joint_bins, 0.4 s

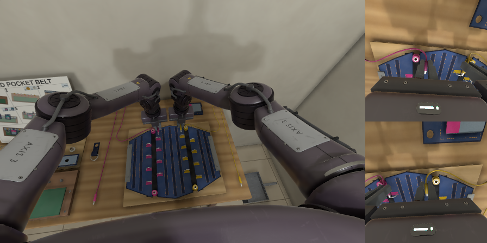R joints 72 -1 -105 33 -66 3 127, 584 -50 896, 0 4 -100, 1 -100 -4, 8. L joints 75 2 -111 41 -62 7 134, 581 63 898, 0 -3 -100, 1 -100 3, 8. Torso joints 891. Base. Camera 130 -9 1590, 56 -7 -82, -12 -99 0

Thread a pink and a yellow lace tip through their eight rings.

128 132 130 136 128 124 131 0 128 130 129 132 128 126 129 0 128 128 128 128
